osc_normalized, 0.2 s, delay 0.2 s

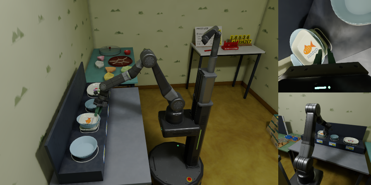R 666 59 153, 37 38 -85, -55 -65 -53, 17. Base. Camera 440 1198 1055, -7 -84 -54, -100 8 -1

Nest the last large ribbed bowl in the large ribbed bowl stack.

[-0.028, -0.027, 0.068, 0.000, 0.000, 0.000, 0.67, 0.000, 0.000, 0.000]
